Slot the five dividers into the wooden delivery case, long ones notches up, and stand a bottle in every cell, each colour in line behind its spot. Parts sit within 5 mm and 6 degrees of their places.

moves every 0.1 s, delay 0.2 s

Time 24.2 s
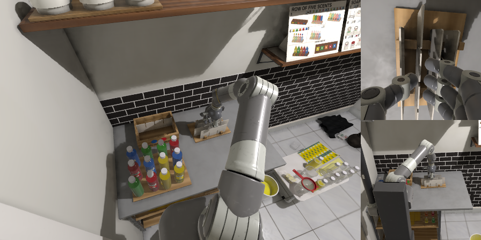C549 R553726440496599511466488593009t500483676i530515678m500515678r470515678e565591359

R499507500
R500502500
hold
Rt500504500i500496500m500496500r500496500
Rt500504500i500495500m500495500r500495500
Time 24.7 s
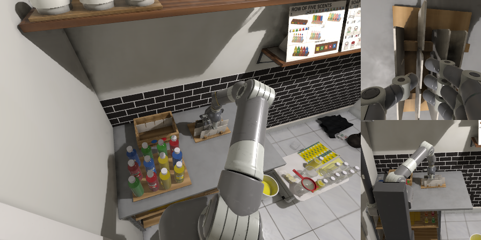C549 R553730440496599511466488593009t500483676i530515678m500515678r470515678e564595361

Rt500504500r500495500
Rt500504500i500495500m500495500r500495500
Rt500501500i500499500m500499500r500499500
Rt500508496i500496498m500496498r500496498
Rt500517491i500492496m500492496r500492496
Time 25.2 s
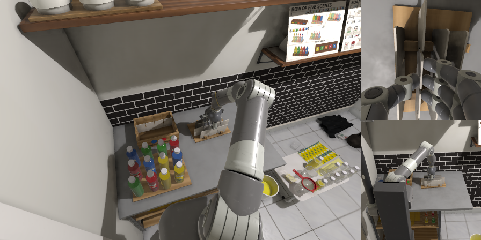C549 R553730440496599511466488593000t500487676i530510678m500510678r470510679e564595360

Rt500523487i500488494m500488494r500488494
Rt500522488
Rr500488495
Rt500521489
R500498500
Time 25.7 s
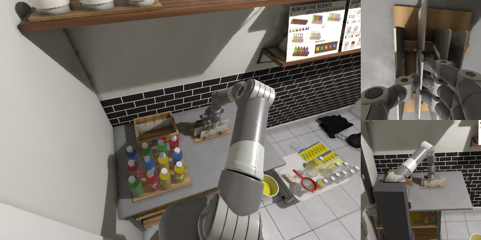C549 R553730440496599511466488593000t500489675i530509677m500509677r470509677e564595360

R500489500
R500478500
R498470500
R493466499
R480464498
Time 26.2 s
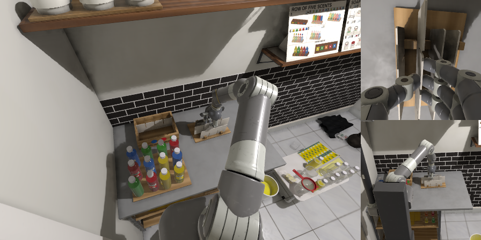C549 R553722440496599512466488593000t500489675i530509677m500509677r470509677e564588358

R467466496
R457472495
R452480495499501500500
R449486495e475488500
R449490495
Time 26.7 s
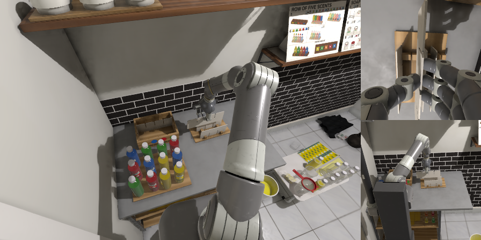C549 R537706439496599512466488593000t500489675i530509677m500509677r470509677e557576356

R448492495
R447494495
R447494495500501500500
R448494495
R448494494
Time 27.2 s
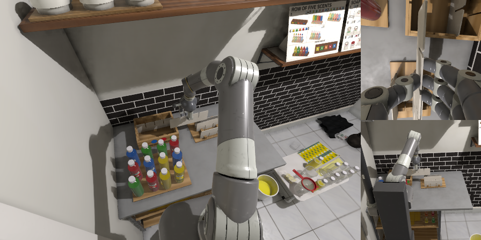C549 R508701435496599511467488594000t500489675i530509677m500509677r470509677e542571356

R448495494
R447496495e472504500
R447497495501501500500e472505500
R448499494
R449502495
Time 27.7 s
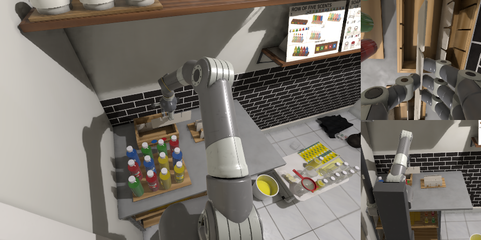C549 R476699431497599511469488594000t500489675i530509677m500509677r470509677e521572356

R453510495
R461516496500501501500
R478519498
R493518499
R500511500
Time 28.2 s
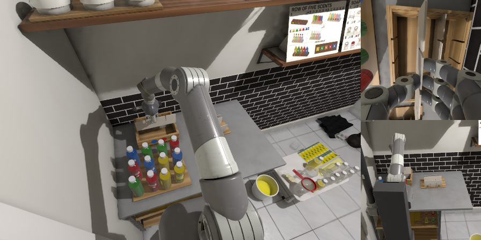C549 R454705429497599511470488595000t500489675i530509677m500509677r470509677e507581356

R500503500
hold
hold
hold
hold
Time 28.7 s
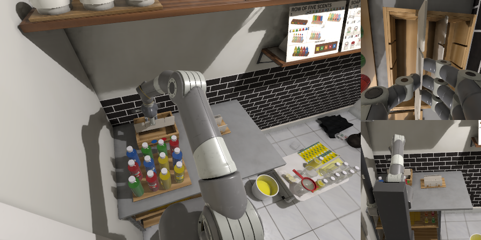C549 R453708429496599512470488595000t500489675i530509677m500509677r470509677e506582357

R500501500
R500503500
R501504500
R501504501501499499500
R501504501
R500505500500500500500
R500505500
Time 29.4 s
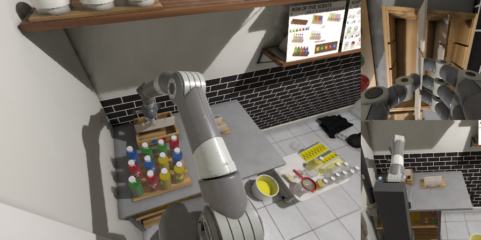C549 R454709429497599512469487594000t500489675i530509677m500509677r470509677e506583357

R500505500
R500505500
R500505500
R501503500
R501501500
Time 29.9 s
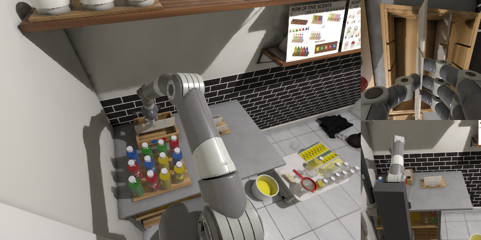C549 R454712429497599512469488594000t500489675i530509677m500509677r470509677e505586358

hold
hold
R500509500
R500519499
R500526499
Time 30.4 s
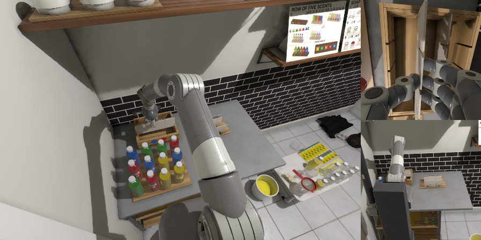C549 R454713429497599512469487594000t500489675i530509677m500509677r470509677e505586358

R500528500
R500526500
R500521500
R500514500
R500509499
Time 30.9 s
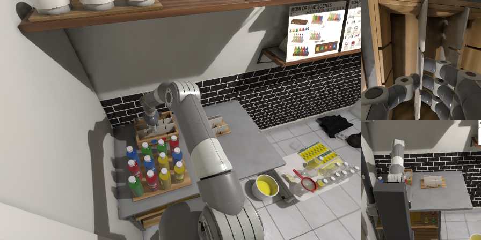C549 R454728429497599512469488594000t500489675i530509677m500509677r470509677e503597360

R500504500
R500501500
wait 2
R500500500t500511496i500494498m500494498r500494498
Rt500499500i500499500m500499500r500499500
R500499500t500498500i500501500m500502500r500501500
R500497500t500497500i500503500m500503500r500503500
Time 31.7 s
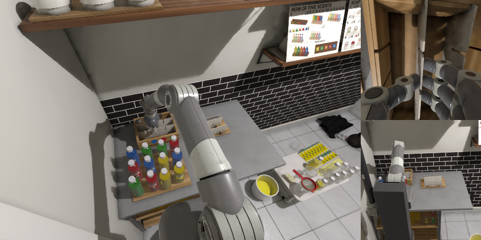C549 R454730429497599512469487594000t500488675i530510678m500510678r470510678e502598361

R501488500
R504477500e509482498
R519472500i500502500m500502500r500502500
R535475500t500499500i500502500m500502500r500502500
R546481501t500498500i500502500m500502500r500502500
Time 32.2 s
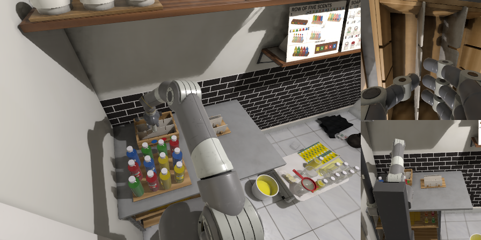C549 R455724429497599512469487594004t500485675i530512678m500512678r470512678e504594360

R550487501r500502500
R552491501
R552493501499499500500t500498500m500501500
R552495501i500501500
R552496502
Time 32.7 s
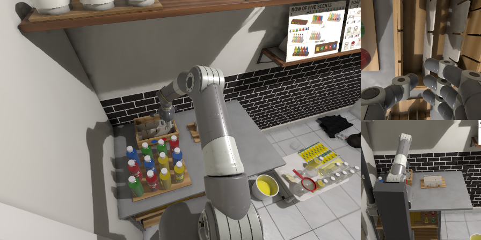C549 R484715430496599512469487594008t500483675i530514678m500515678r470515678e524579359

R552497501e535495498
R552497501
R552497501499499500500
R552497501
R552497501
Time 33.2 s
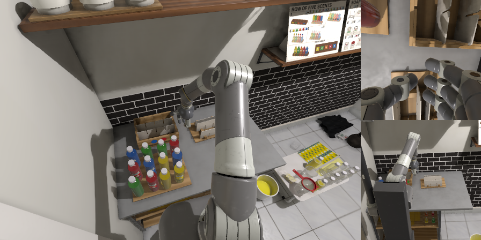C549 R510713431496599512468487594010t500482675i530515678m500515678r470515678e539575358

R552498501
R552500501500499499500
R552502501
R550507501
R545513501
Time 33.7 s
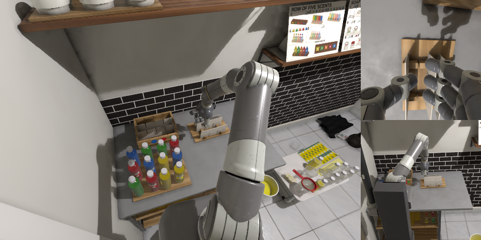C549 R542712432497599511466488593010t500482675i530515678m500515678r470515678e560575354

R529519500e520518501
R513520500500500500500e512517503
R504513500e503510503
Re499502501
hold
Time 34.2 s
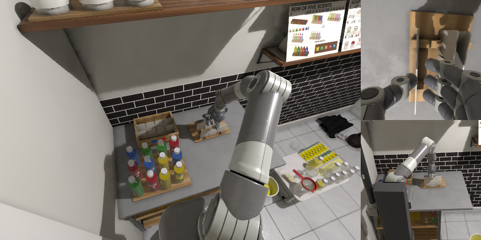C549 R556721432496599511466489594010t500482675i530515678m500515678r470515678e569583355

hold
R500507499
R500514497
R500516497
R500515499
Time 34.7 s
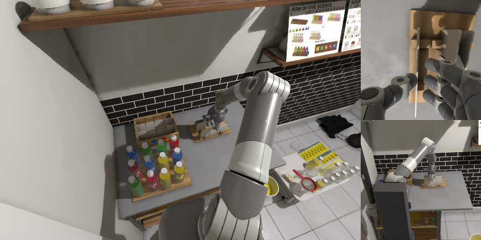C549 R556724432496599511467488594010t500482675i530515678m500515678r470515678e569585355

R500513502
R499511503
R499506502
R499502501
hold
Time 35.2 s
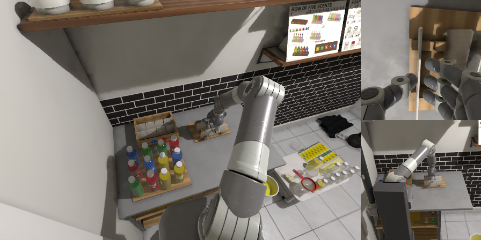C549 R556730432496599511467489594010t500482675i530515678m500515678r470515678e568590357

Rt500503500i500497500m500497500r500496500
Ri500496500m500496500
Rr500496500
Rt500503500i500496500m500496500r500495500
Rt500503500i500496500m500496500
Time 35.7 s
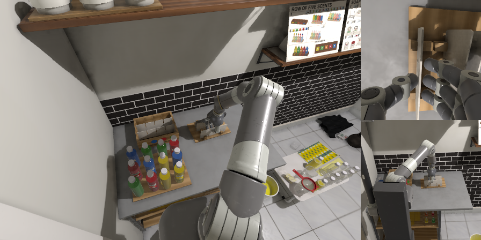C549 R556730432496599511466488593004t500485675i530512678m500512678r470512678e568590358

Rt500503500i500496500m500496500r500496500
Rt500499500i500501500m500501500r500499500
Rt500508497i500497499m500497499r500496498
Rt500517492i500493496m500493496r500491496
Rt500523488i500488495m500488495r500488494
Rt500521489
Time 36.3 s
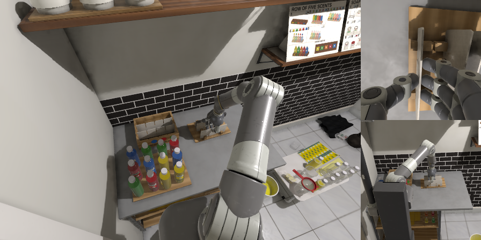C549 R556730433496599511466488593001t500486675i530510678m500510678r470509678e568590358

Rt500521489i500488495m500488495r500487494
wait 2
R500488500
R500477500
R497468499500499500500
R492465499499497500500
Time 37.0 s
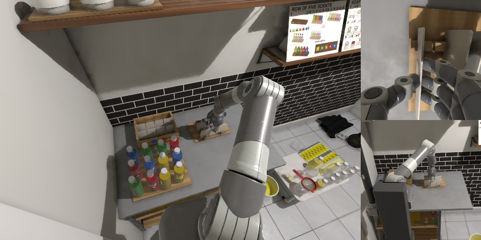C549 R556728432496599511466488593000t500488674i530508677m500508677r470508678e568588357

R479463500499492500500
R466466500500487500500
R457473499500483500500
R453480499499482500500
R452486500499482500500
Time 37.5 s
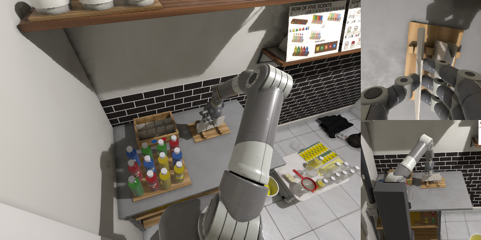C549 R547710432495599511456488589000t500488674i530509677m500508677r470508678e565575352

R452490500500482500500e487500505
R452492500500482501500e488502505
R453494499500482501500e484503507
R452495499500481500500e482505507
R452495499500481500500
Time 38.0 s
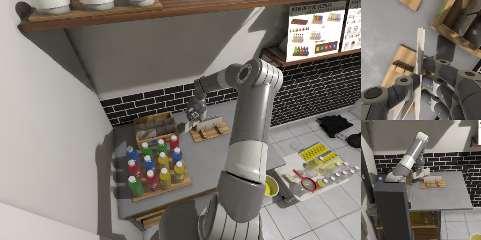C549 R518702431491599508425488565000t500488674i530508677m500508677r470508678e554573355

R452494500500482501500
R452494500500482501500
R452495499500482500500
R452495499500482500500
R452494500500482500500
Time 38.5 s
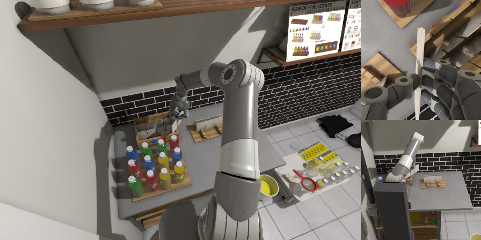C549 R494699431489599505408488538000t500488674i530508677m500508677r470508678e546576358

R453496500500482500500
R452497499501482500500
R451498499501482501500
R451500500500481501500
R454505500500482500500
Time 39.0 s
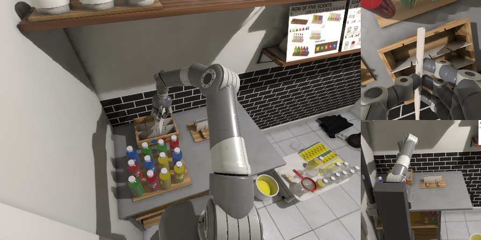C549 R467696430488599501401488504000t500488674i530508677m500508677r470508678e530582361

R458514500501484500500e469528505
R464521499501487500500e473532505
R479523499500492500500e482527503
R494520500e492516502
R500512501501500501500
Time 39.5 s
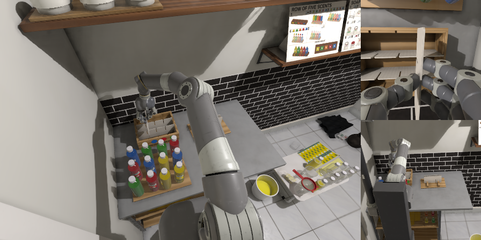C549 R442703429489599496405488471000t500488674i530509677m500508677r470508678e511600364

hold
hold
hold
hold
R500501500
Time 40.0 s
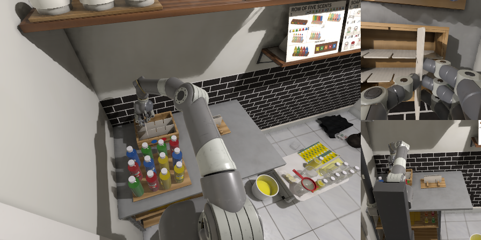C549 R441708429488599497405488470000t500488674i530509677m500508677r470508678e511601364

R499503501
R499505501500499500500
R500505500
R500504500
R500504500
R500505500
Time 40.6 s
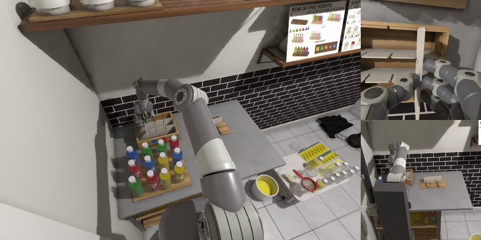C549 R441710429488599496406488469000t500488674i530509677m500508677r470508678e510603364

R500505500
R500504500
R500503500
R500502500
hold
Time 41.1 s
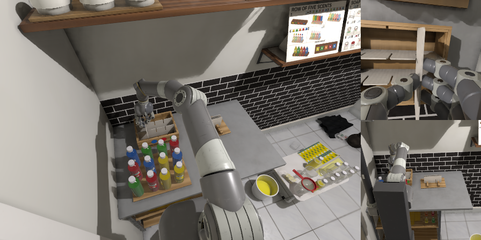C549 R441712429488599496406488469000t500488674i530509677m500508677r470508678e510605364

hold
R501509500
R501519500
R500526500
R499528500
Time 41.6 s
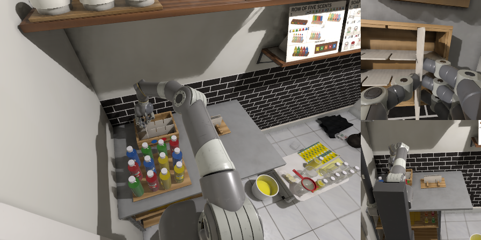C549 R441714429488599497406488469000t500488674i530509677m500508677r470508678e509606365

R500526499
R500521500
R501515501
R501509500
R500504500
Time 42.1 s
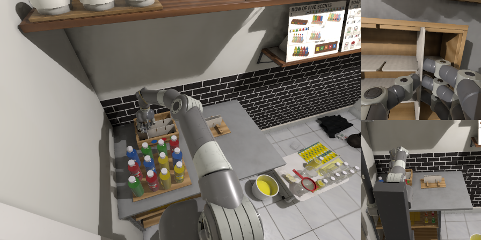C549 R441729429488599496406488469000t500488674i530509677m500508677r470508678e506617364

hold
hold
R500500500t500516493i500491497m500492497r500490496
R500499500t500505498i500497499m500497499r500497499
R500498500t500499500i500501500m500501500r500501500
R500496500t500498500i500502500m500502500r500502500
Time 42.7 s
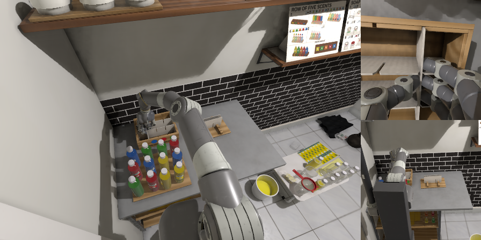C549 R441730429488599497406488469000t500488675i530509678m500509677r470508678e506618364

R501487500t500497500i500503500m500503500r500503500
R504477501500502500500
R518473504500508500500
R533475507499513500500t500501500i500502500m500502500r500501500
R542480510499516500500t500499500i500502500m500502500r500503500e533476503
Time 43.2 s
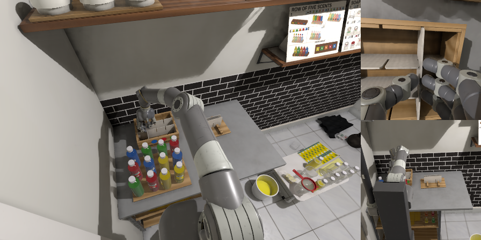C549 R444722430488599498404488474004t500484675i530512678m500512678r470512678e511609365

R544487510499518500500i500502500m500503500e535482502
R543491510500518500500t500498501i500502500r500503500e530484501
R543493510500518500500
R544495510499518500500
R545495511499518500500
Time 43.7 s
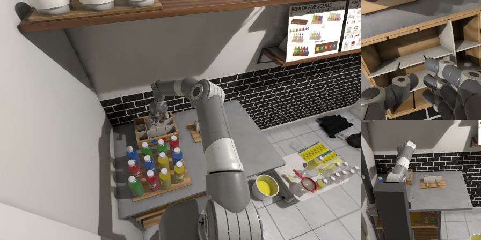C549 R465715435488599501401488504008t500483675i530514678m500515678r470515678e525599366

R544496511500518500500
R543496510500518499500
R544497509500518499500
R544496510500517500500
R544496511500517500500
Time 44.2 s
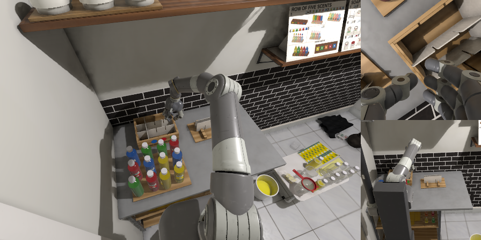C549 R492712442489599505410488541009t500483676i530515678m500515678r470515678e540592365

R544496511500518500500
R543496510500518500500e519498497
R544497510500518499500e518500497
R544498511499518500500
R543499511499518500500
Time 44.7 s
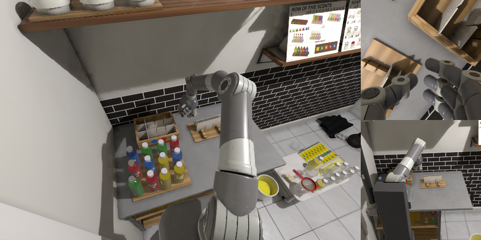C549 R514710448491599508427488567009t500483676i530515678m500515678r470515678e548590363

R543501510500518499500
R543505510500518499500
R542511510500517500500
R539518509500516500500
R525522506501510500500
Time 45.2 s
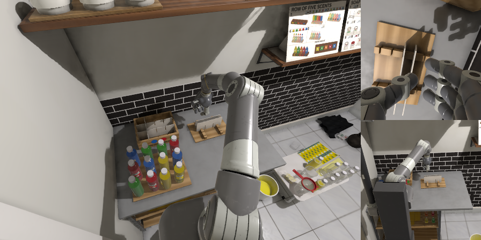C549 R538711455495599510454489588009t500483676i530515678m500515678r470515678e555593363

R510522503501504499500
R502513501
R500504500
hold
hold
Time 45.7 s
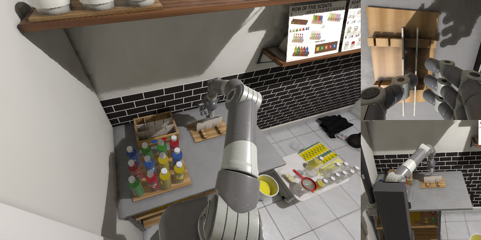C549 R548721457496599511466489593009t500483676i530515678m500515678r470515678e558603364

R500507498
R500514496
R500516497
R500514499
R499513500
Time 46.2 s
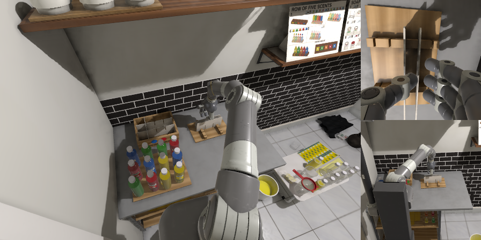C549 R548725456497599511466489593009t500483676i530515678m500515678r470515678e558604364

R499511502
R499507502
hold
Rt500499500
Rt500504500i500496500m500497500r500496500
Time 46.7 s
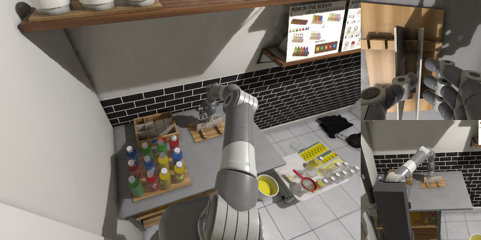C549 R547730456497599511466489593008t500483676i530515678m500515678r470515678e557609365

Rm500496500r500495500
Rt500504500i500496500r500495500
Rt500504500i500495500m500496500r500495500
Rt500499500i500495500m500496500r500495500
Rt500499500i500501500m500496500r500500499
